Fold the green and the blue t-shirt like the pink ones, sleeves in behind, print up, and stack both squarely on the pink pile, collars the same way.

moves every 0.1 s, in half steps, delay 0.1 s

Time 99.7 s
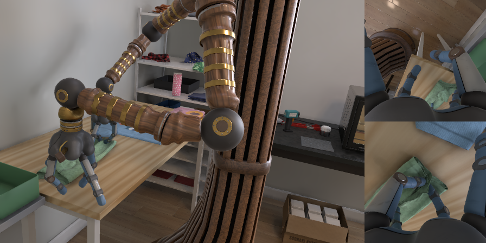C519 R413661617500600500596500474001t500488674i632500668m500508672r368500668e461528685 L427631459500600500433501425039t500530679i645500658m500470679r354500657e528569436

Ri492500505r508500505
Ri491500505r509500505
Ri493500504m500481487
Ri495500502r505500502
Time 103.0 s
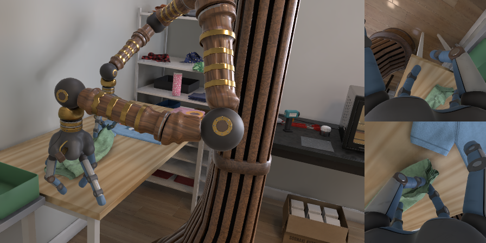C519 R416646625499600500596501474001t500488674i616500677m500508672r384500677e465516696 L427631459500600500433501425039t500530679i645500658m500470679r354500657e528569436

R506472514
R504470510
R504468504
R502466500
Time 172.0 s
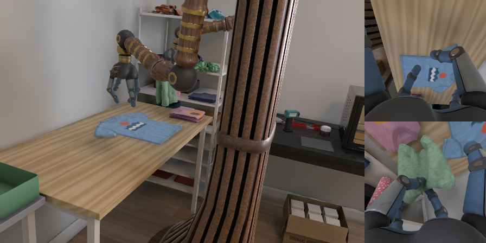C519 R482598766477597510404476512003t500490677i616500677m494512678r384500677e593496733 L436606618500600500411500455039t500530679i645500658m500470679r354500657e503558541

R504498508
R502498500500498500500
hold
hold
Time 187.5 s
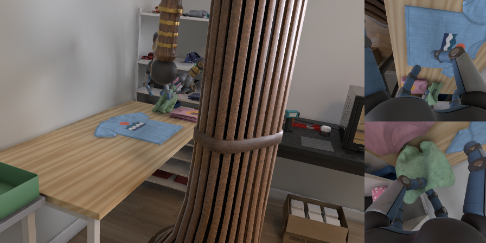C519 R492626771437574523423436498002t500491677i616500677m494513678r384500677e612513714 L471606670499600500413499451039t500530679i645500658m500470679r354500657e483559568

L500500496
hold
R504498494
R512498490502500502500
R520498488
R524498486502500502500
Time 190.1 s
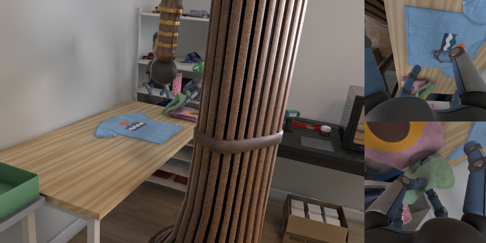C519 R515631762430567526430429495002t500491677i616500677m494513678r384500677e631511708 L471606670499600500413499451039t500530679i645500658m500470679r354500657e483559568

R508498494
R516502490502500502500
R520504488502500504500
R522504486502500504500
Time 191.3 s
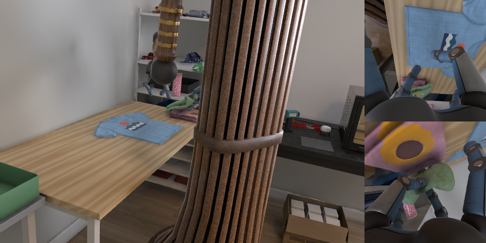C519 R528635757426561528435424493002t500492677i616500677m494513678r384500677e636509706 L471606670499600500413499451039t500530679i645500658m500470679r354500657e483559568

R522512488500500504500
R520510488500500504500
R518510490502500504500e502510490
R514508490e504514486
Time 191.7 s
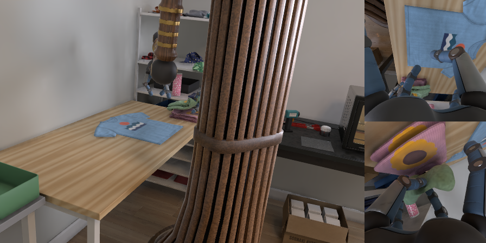C519 R534638755424558529438422493002t500492676i616500677m494513678r384500677e637510706 L471606670499600500413499451039t500530679i645500658m500470679r354500657e483559568

R508504494
R502500496
hold
hold
hold
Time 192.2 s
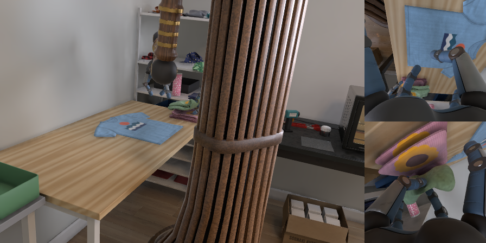C519 R536640754424558529438422492002t500492676i616500677m494513678r384500677e638511704 L471606670499600500413499451039t500530679i645500658m500470679r354500657e483559568

hold
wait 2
R492498500
R486500502e488510500
R480502504e486514496
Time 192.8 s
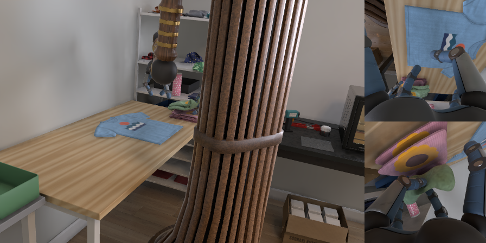C519 R535640754424558529438422492002t500492676i616500677m494513678r384500677e637512704 L471606670499600500413499451039t500530679i645500658m500470679r354500657e483559568

R480502506e484514498
R480502506
R480502506
R480500504
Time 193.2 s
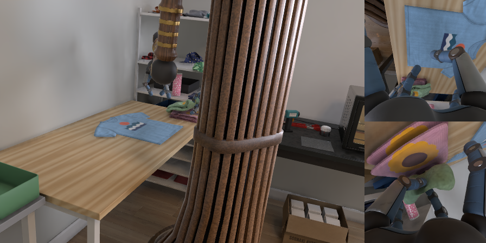C519 R531641756424558529438422492002t500492676i616500677m494513678r384500677e634514703 L471606670499600500413499451039t500530679i645500658m500470679r354500657e483559568

R484500502
R492498500
hold
R500498498
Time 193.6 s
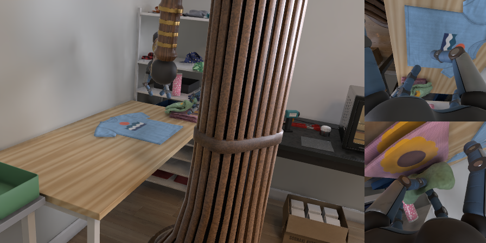C519 R527641757424558529438422492002t500492676i616500677m494513678r384500677e632515704 L471606670499600500413499451039t500530679i645500658m500470679r354500657e483559568

hold
hold
hold
R496500498
R492502500
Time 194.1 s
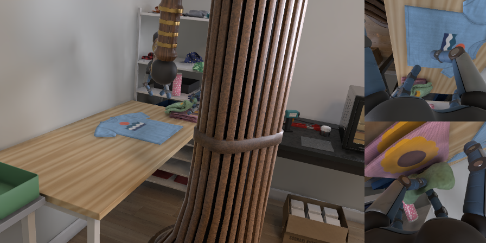C519 R527642757424558529438422492002t500492676i616500677m494513678r384500677e632515704 L471606670499600500413499451039t500530679i645500658m500470679r354500657e483559568

R488504502
R486506502
R486506502
R490504500
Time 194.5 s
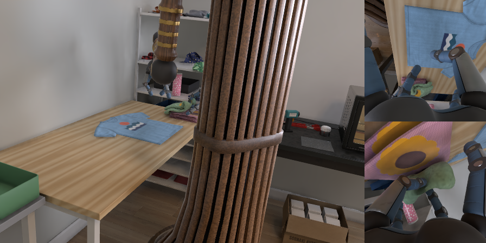C519 R525643758423558529438422492002t500492676i616500677m494513678r384500677e629517705 L471606670499600500413499451039t500530679i645500658m500470679r354500657e483559568

hold
R498498498
hold
hold
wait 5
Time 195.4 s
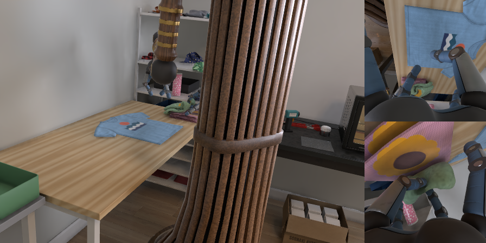C519 R524644759424558529438422492002t500492676i616500677m494513678r384500677e627517705 L471606670499600500413499451039t500530679i645500658m500470679r354500657e483559568

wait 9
R506500494502500502500
R512500492
R516500490500500502500
R518500492502500504500
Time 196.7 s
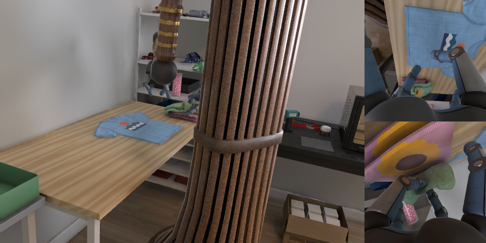C519 R526644758423557529439421492002t500492676i616500677m494513678r384500677e628518704 L471606670499600500413499451039t500530679i645500658m500470679r354500657e483559568

R520500492
R520502488500500502500
R518500488500500504500e508506490
R518500490502500504500e508510486
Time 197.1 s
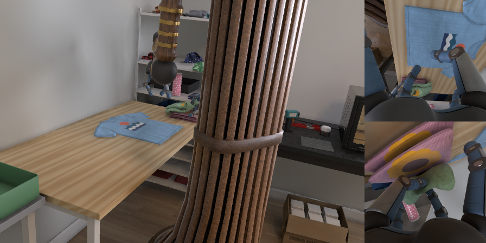C519 R530645756422555529441420491002t500492676i616500677m494513678r384500677e630518703 L471606670499600500413499451039t500530679i645500658m500470679r354500657e483559568

R516500492e508508488
R512500492e504508490
R506500494500500502500
hold
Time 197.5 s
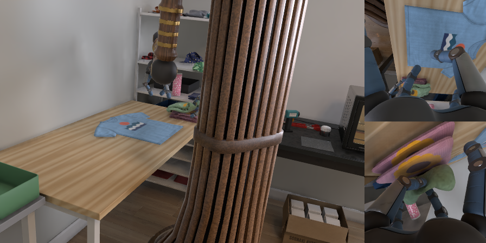C519 R533645755421553530442419491002t500492676i616500677m494513678r384500677e633520699 L471606670499600500413499451039t500530679i645500658m500470679r354500657e483559568

hold
hold
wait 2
R502496498
hold
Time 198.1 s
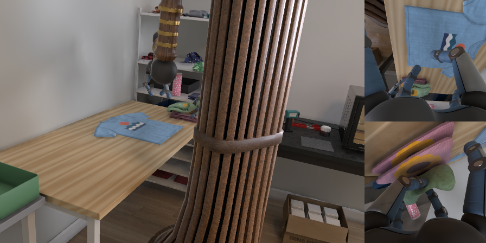C519 R533645755421553530442419491002t500492676i616500677m494513678r384500677e633520699 L471606670499600500413499451039t500530679i645500658m500470679r354500657e483559568

hold
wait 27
R506498496
R510498494
R514496492
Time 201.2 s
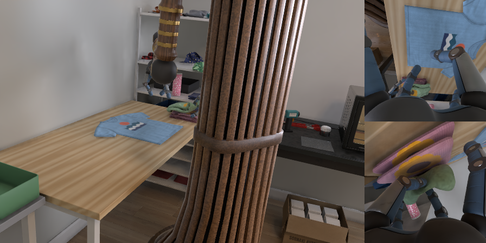C519 R534645755421553530442419491002t500492676i616500677m494513678r384500677e633520699 L471606670499600500413499451039t500530679i645500658m500470679r354500657e483559568

R516496490
R518496490e516504488
R516496490e516504486
R516496490
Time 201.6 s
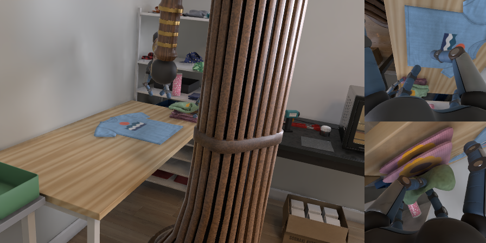C519 R537645754421553530442419491002t500492676i616500677m494513678r384500677e637520697 L471606670499600500413499451039t500530679i645500658m500470679r354500657e483559568

R516496492
R514498492
R512498492
hold
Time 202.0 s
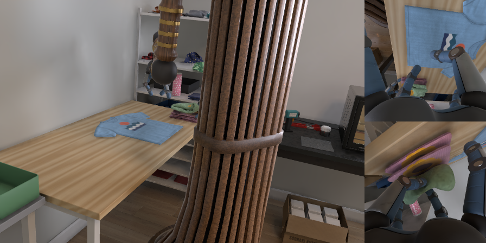C519 R541645752421553530442419491002t500492676i616500677m494513678r384500677e639519695 L471606670499600500413499451039t500530679i645500658m500470679r354500657e483559568

hold
hold
hold
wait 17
R496498498
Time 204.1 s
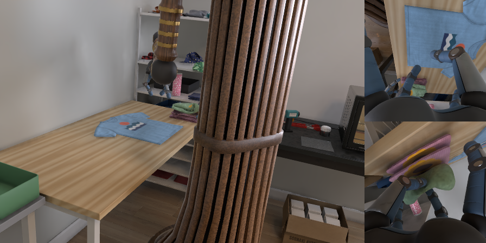C519 R542645752421553530442419491002t500492676i616500677m494513678r384500677e640519695 L471606670499600500413499451039t500530679i645500658m500470679r354500657e483559568

R492500500502500502500
R488502502
R488502502502500502500
R488502502
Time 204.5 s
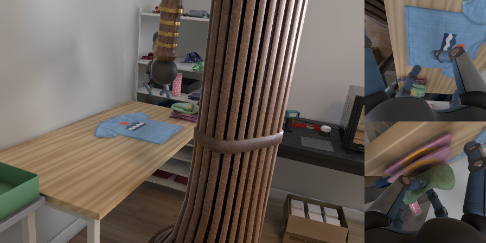C519 R540646753420552530443418490002t500492676i616500677m494513679r384500677e638520695 L471606670499600500413499451039t500530679i645500658m500470679r354500657e483559568

R486502504502500502500
R488502504
R490500500500500502500
R494500498
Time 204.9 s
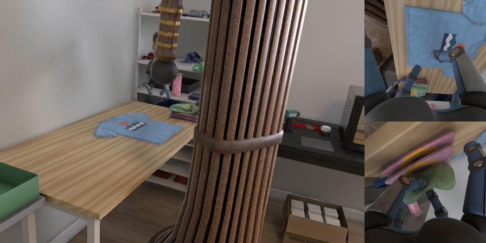C519 R537646754419551530444418489002t500492676i616500677m494513679r384500677e635522695 L471606670499600500413499451039t500530679i645500658m500470679r354500657e483559568

hold
hold
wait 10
R496498500
R492498502
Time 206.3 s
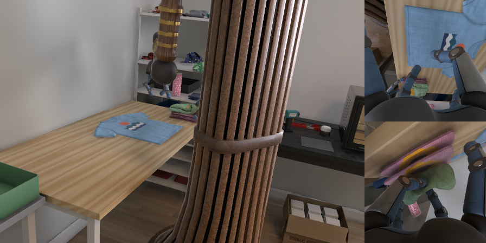C519 R537647754419550530445417490002t500492676i616500677m494513679r384500677e634522696 L471606670499600500413499451039t500530679i645500658m500470679r354500657e483559568

R488498500
R488498500
R490498500
R492498502
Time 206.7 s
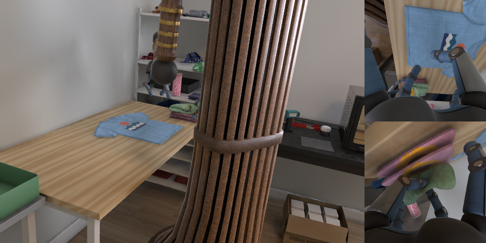C519 R535647754419550530445417490002t500492676i616500677m494513679r384500677e633523696 L471606670499600500413499451039t500530679i645500658m500470679r354500657e483559568

R494498500
hold
hold
hold
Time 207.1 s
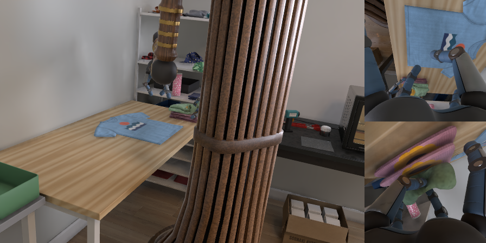C519 R534647755419550530445417490002t500492676i616500677m494513679r384500677e632523696 L471606670499600500413499451039t500530679i645500658m500470679r354500657e483559568

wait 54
R504498496502500502500
R510500494502500504500
R512502492502500504500e500514484
R512502492502500504500e502516480
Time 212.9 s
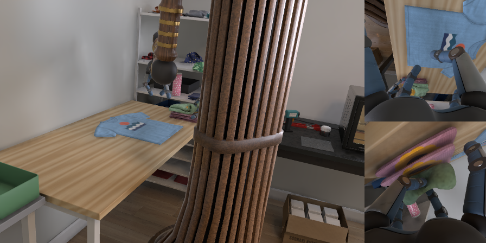C519 R535647755418549530446417489002t500492676i616500677m494513679r384500677e632524695 L471606670499600500413499451039t500530679i645500658m500470679r354500657e483559568

R512500492502500506500e500514482
R512500494t500518488
Rt500512492i508500496m506475483r492500496
R498496496t500501499i520500489m506490494r480500489
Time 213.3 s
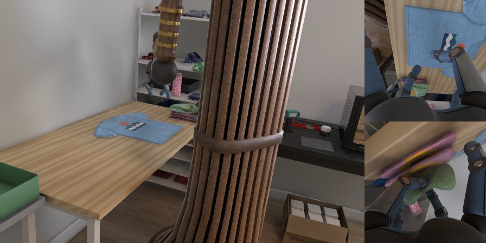C519 R538648754417546531449415488002t500492676i616500677m494513679r384500677e634526692 L471606670499600500413499451039t500530679i645500658m500470679r354500657e483559568

R496494496t500490502i521500488m506504500r478500486
R498494496t500492502i516500489m507503500r480500487
R498494496t500488502i514500489m506510501r486500489
R498494496t500493501m503507501r491500493
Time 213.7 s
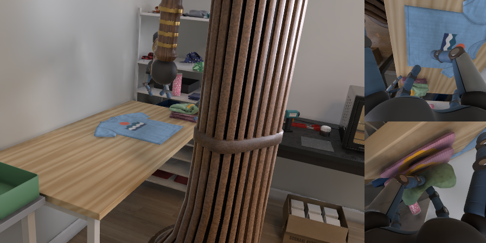C519 R537647754417546531449415488011t500484678i636500666m499515678r363500665e634526692 L471606670499600500413499451039t500530679i645500658m500470679r354500657e483559568

R496494498t500492500m500509500
R496494498t500499500m499503501r495500496
R498494496t500496500m499506500r496500496
R498494496t500498500m499503500r498500498
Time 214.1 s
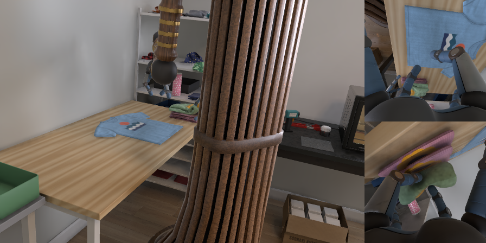C519 R537646753417546531449415488028t500476679i645500658m501523679r356500660e635526692 L471606670499600500413499451039t500530679i645500658m500470679r354500657e483559568

R498494498t500494500m500506500
R498494498
hold
hold
